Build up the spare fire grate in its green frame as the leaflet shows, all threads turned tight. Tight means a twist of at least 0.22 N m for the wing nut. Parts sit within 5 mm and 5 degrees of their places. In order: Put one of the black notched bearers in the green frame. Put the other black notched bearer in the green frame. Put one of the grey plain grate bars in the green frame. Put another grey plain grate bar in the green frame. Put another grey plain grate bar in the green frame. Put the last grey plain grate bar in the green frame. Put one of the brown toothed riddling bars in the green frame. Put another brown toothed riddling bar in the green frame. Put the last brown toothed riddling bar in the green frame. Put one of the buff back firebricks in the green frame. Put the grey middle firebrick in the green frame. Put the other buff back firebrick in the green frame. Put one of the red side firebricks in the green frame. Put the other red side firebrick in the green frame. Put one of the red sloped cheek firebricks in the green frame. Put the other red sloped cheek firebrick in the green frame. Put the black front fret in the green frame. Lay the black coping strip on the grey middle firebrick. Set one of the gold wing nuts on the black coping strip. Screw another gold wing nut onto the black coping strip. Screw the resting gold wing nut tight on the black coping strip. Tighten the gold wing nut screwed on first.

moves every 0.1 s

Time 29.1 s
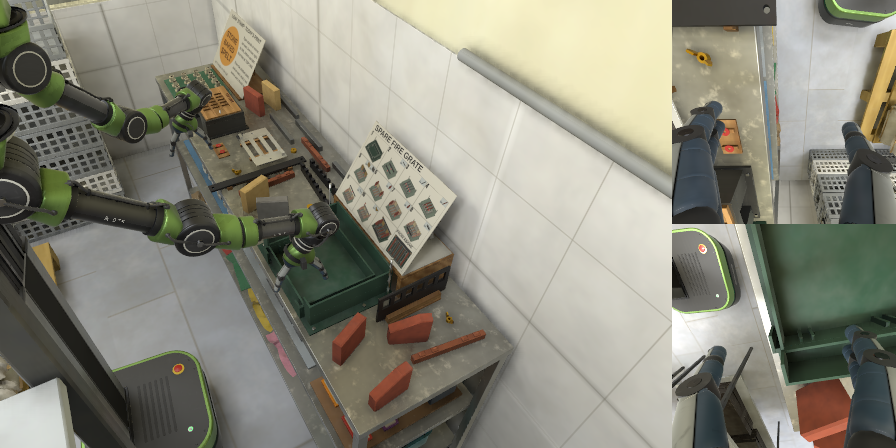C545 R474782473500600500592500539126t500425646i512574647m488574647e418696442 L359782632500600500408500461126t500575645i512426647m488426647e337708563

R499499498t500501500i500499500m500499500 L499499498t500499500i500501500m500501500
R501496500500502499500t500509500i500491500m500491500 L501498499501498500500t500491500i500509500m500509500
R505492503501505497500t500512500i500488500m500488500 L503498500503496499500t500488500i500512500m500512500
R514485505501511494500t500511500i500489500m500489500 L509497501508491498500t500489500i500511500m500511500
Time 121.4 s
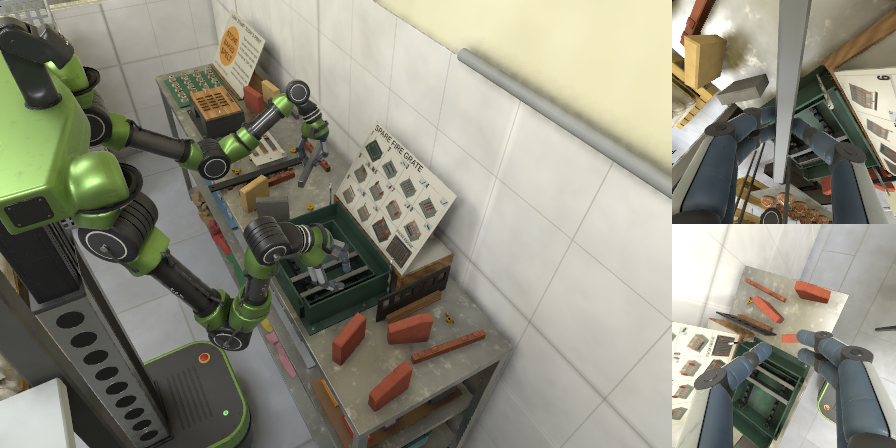C545 R503718428550587499449529419027t500478645i512522647m488522647e436755419 L478750574486597482596509475012t500515645i512486647m488486646e400733555

hold
hold
hold
hold
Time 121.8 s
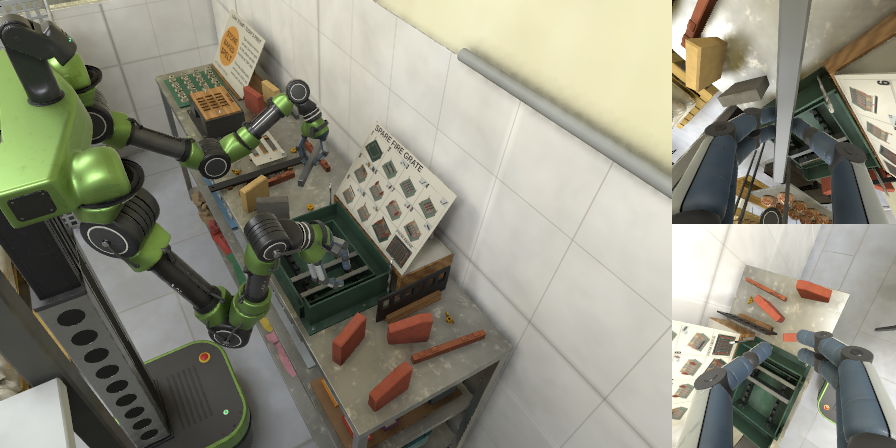C545 R503718429550587498449528419027t500478645i512522647m488522647e436756419 L478750575486597482596509475012t500515645i512486647m488486646e400734555

hold
hold
hold
hold
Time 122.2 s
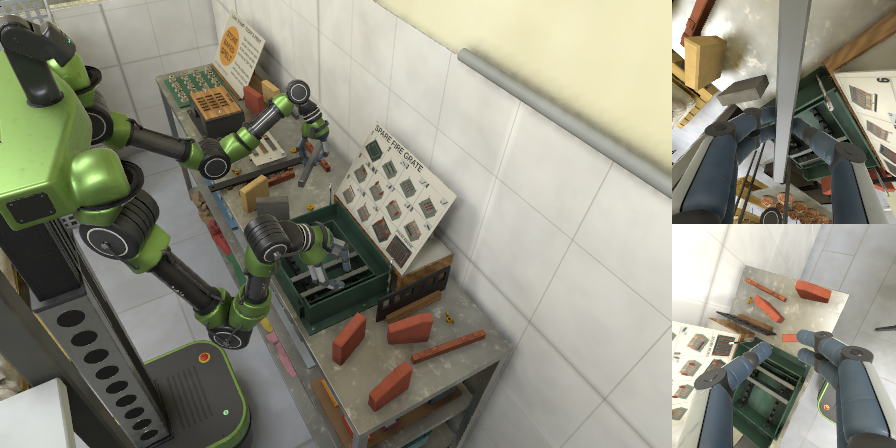C545 R503718429550587499449528419027t500478645i512522647m488522647e436756419 L478750575486597482596509475012t500515645i512486647m488486646e400734554

hold
hold
L498492499
L499486499
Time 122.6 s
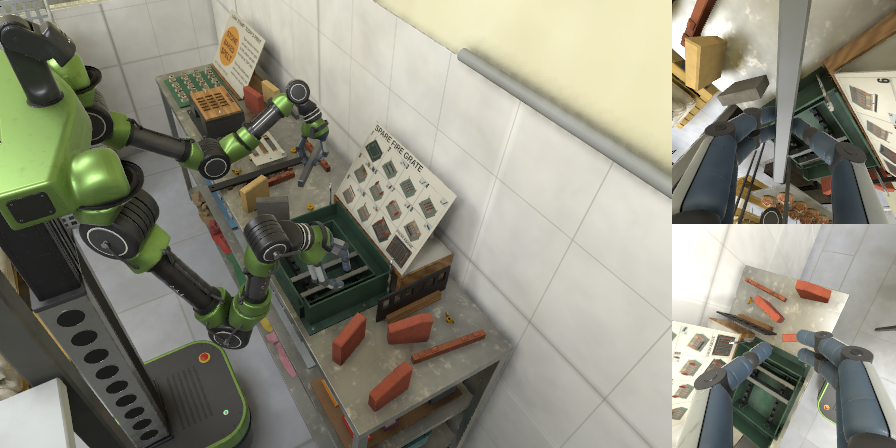C545 R503718429550587499449528419027t500478645i512522647m488522647e436756419 L478750575486597482596509475012t500515645i512486647m488486646e400734555

L499478493500503500500
L500474483500507500500
L501484461500515500500
L504498442500522500500
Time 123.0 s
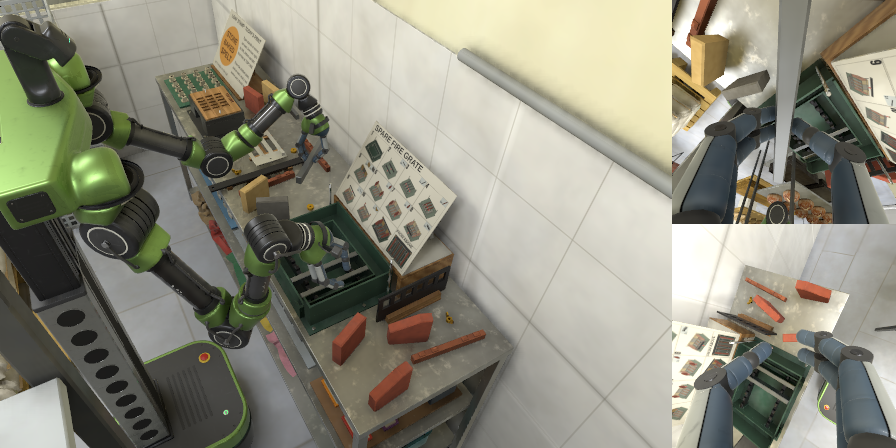C545 R503718429550587498449528419027t500478645i512522647m488522647e436755419 L478743570485597483594509468012t500515645i512486647m488486646e403732553

L505514428500527500500
L505522426500528500500
L504529428500528500500
L503534431500527500500
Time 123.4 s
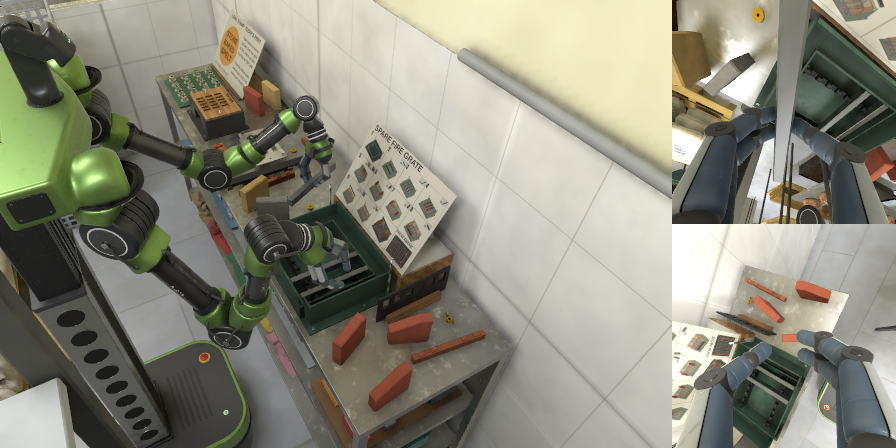C545 R503718428550587499449528419027t500478645i512522647m488522647e436756419 L481751546480597489579510439012t500515645i512486647m488486646e404735541

L503539435499526499500t500481492i500519491
L503545440499524499500
L503551447499521499500
L501556454500518500500
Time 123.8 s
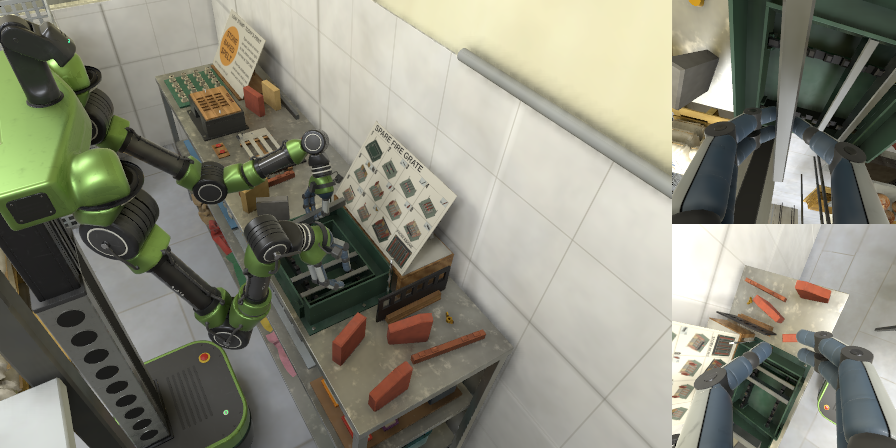C545 R503718429550587499449528419027t500478645i512522647m488522647e436755419 L483767524478597495558509419012t500515645i512486646m488486646e403739530

L500555467500513500500
L499550479500508499500
L499538491499504499500
L498525497i500517492
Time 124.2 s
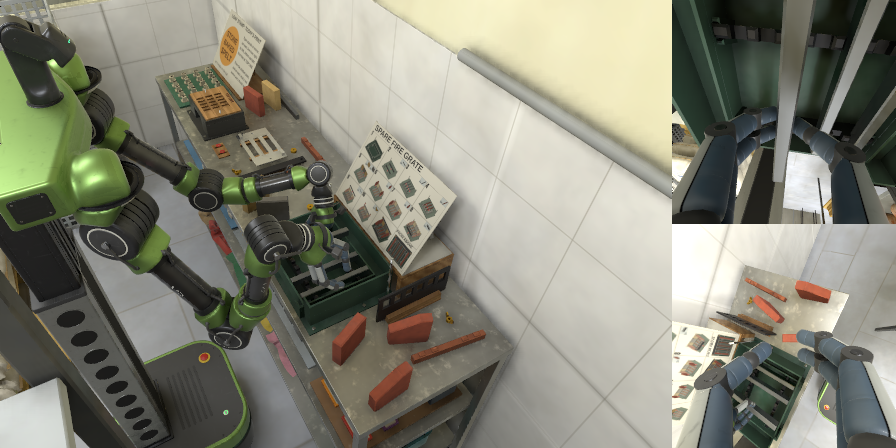C545 R503718428550587499449528419027t500478645i512522647m488522647e436755419 L483786515477597498547509412012t500516645i512486646m488486645e401741526

L499510500
L499502501
hold
hold
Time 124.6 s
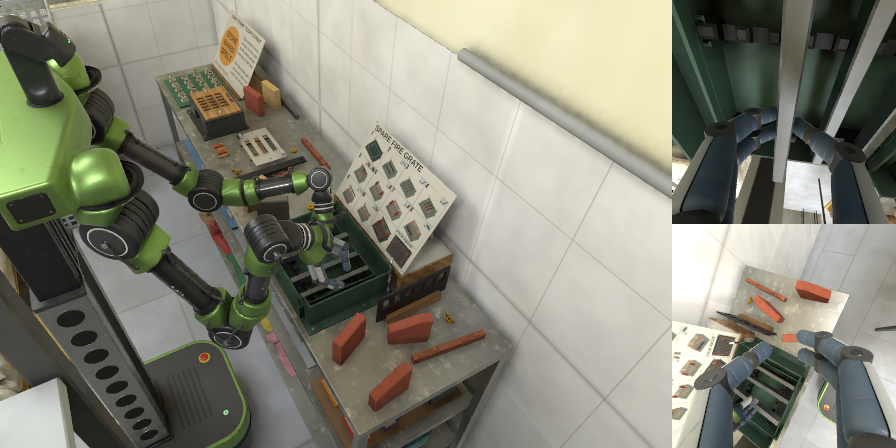C545 R503718429550587499449528419027t500478645i512522647m488522647e436755419 L483789515477597497547509412012t500516645i512486646m488486645e401741526

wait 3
L498496501
hold
hold
L497499501498499498500
L496501502496499497500
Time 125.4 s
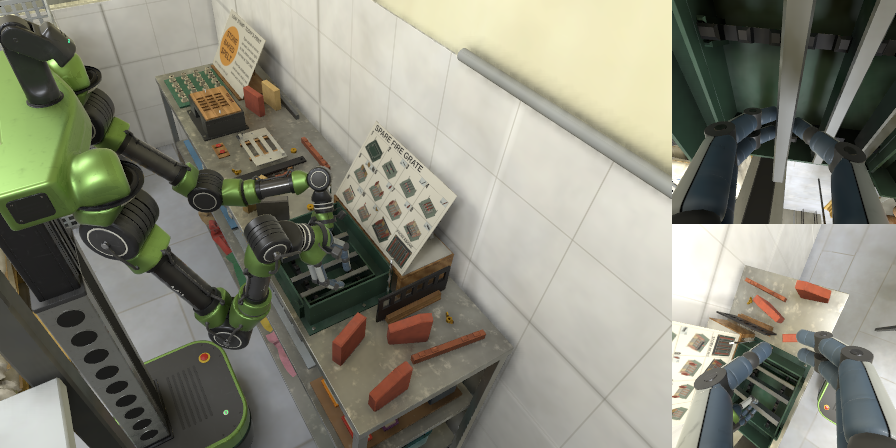C545 R503718429550587499449528419027t500478645i512522647m488522647e436755419 L483789515478597497547508412012t500516645i512486646m488486645e401742526

L496504502
L497505502497499499500
L500504501
L501503502500500500500
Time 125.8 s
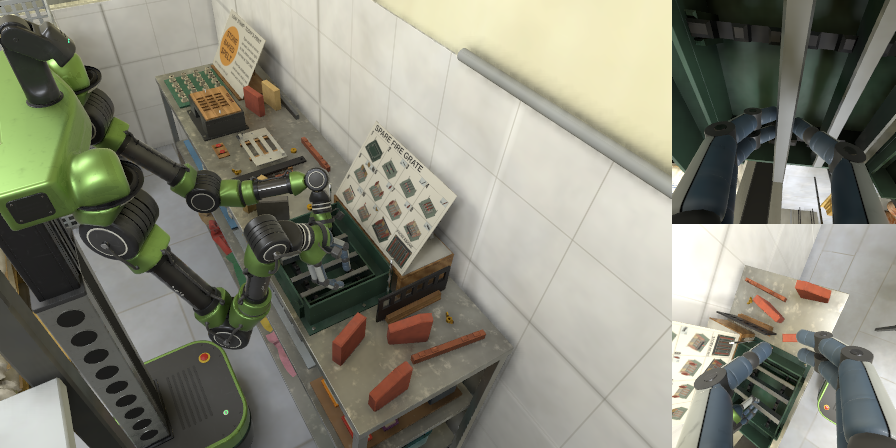C545 R503718429550587499449528419027t500478645i512522647m488522647e436755419 L482792516480598493548504413012t500516645i512486646m488486645e399743527

L501502501501500498500
L499502501502500497500
L499503501
L498504501501500498500
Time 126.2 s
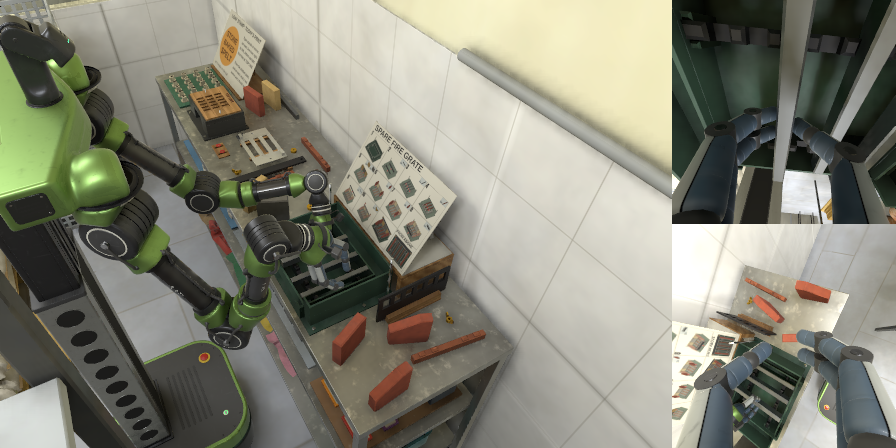C545 R503718428550587499449528419027t500478645i512522647m488522647e436755419 L483794516482598494548504413012t500516645i512486646m488486645e398744527

L499507500
L499508500
L499507500
L499504501
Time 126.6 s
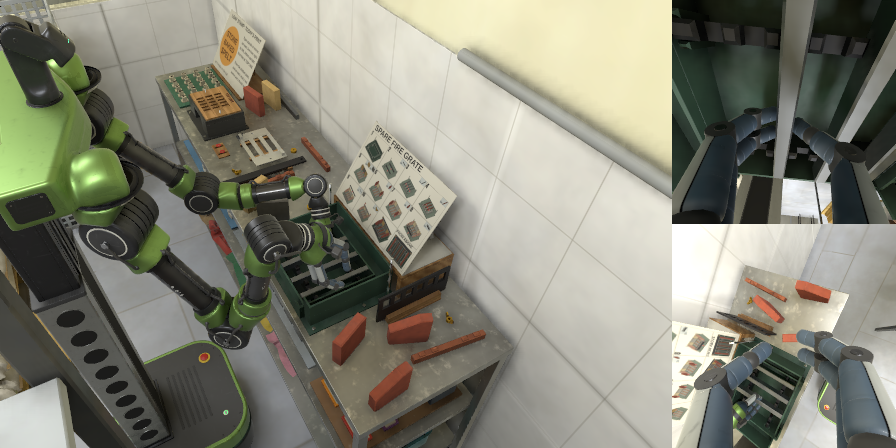C545 R503718429550587499449528419027t500478645i512522647m488522647e436755419 L483797516482598495548504413012t500516645i512487646m488486645e397745527

hold
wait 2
L499499500t500484494i500513495m500512495
Lt500495498i500504498m500504498
Lt500501500i500499500m500499500
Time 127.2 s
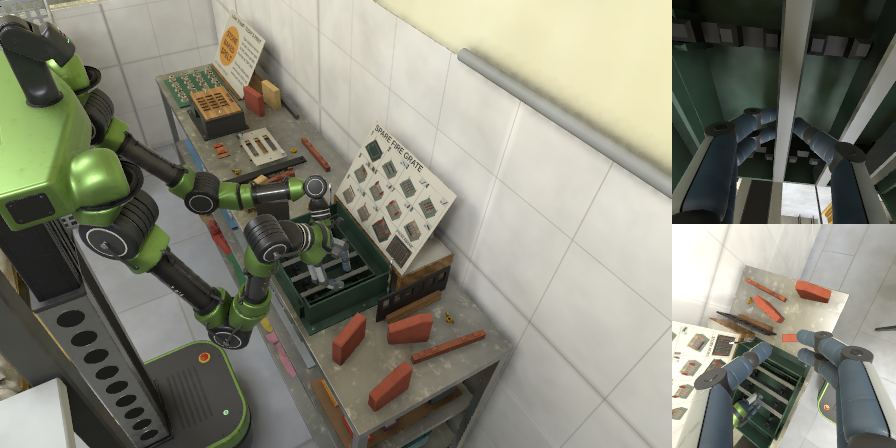C545 R503718429550587499449528419027t500478645i512522647m488522647e436755419 L483799516482598495548504413013t500516646i512486646m488486645e397744527

Lt500502500i500498500m500498500
Lt500503500i500497500m500497500
Lt500504500i500497500m500497500
hold
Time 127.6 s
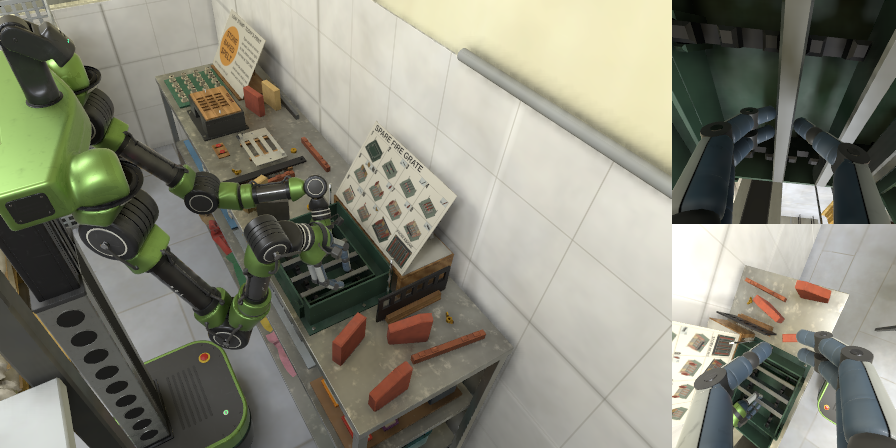C545 R503718429550587499449528419027t500478645i512522647m488522647e436755419 L483798516483598495548504413021t500520646i512482647m488482646e398744527

Li500497500
Lm500499501
Lm500498501
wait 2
L498498501
L498491501
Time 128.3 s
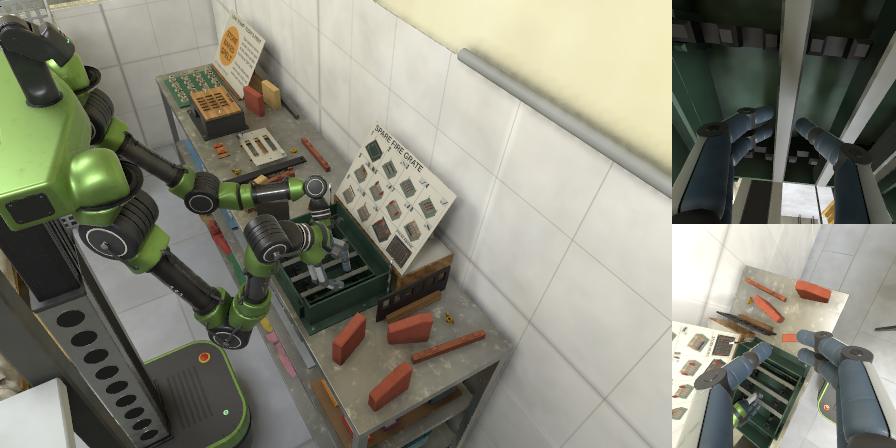C545 R503718429550587499449528419027t500478645i512522647m488522647e436755419 L483798516482598495548504413024t500522646i512480647m488480647e397744527

L498481502t500504500i500496500m500496500
L497465511500497499500
L495454523500493497500
L491454542500486496500
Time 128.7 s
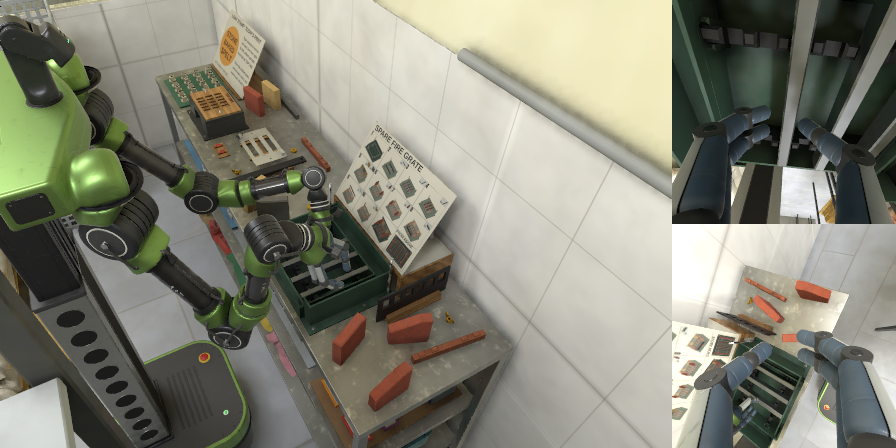C545 R503718428550587499449528419027t500478645i512522647m488522647e436755419 L482789519484599494551503414031t500525646i512477647m488477647e397745528

L488462557500481495500
L486472568500478495500
L485478572500476494500
L485483573501476494500
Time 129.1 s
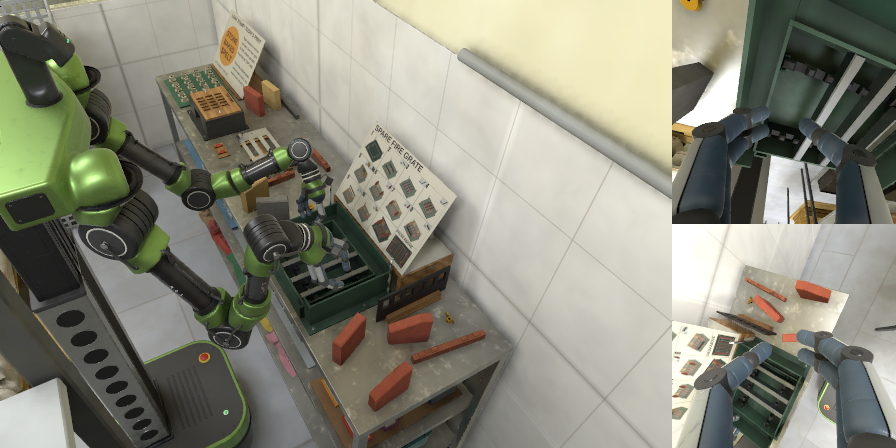C545 R503718429550587499449528419027t500478645i512522647m488522647e436755419 L478778540492599491570499429032t500525646i512476647m488476647e391749536

L485486574502475494500
L485490574503475495500
L485492575503475495500
L485495575503476495500
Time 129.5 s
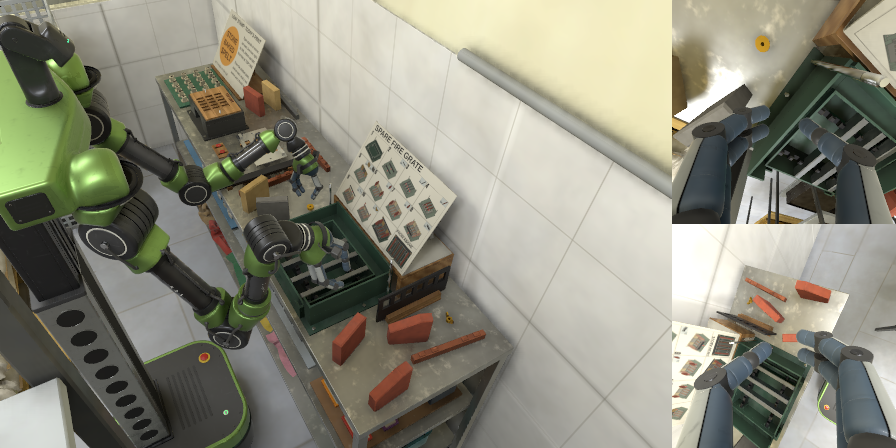C545 R503718429550587499449528419027t500478645i512522647m488522647e436755419 L474774565501600492588495453032t500525646i512476647m488476647e384751544

L486497573504477494500
L487500566504479495500
L489503556504482496500
L492505539503487497500
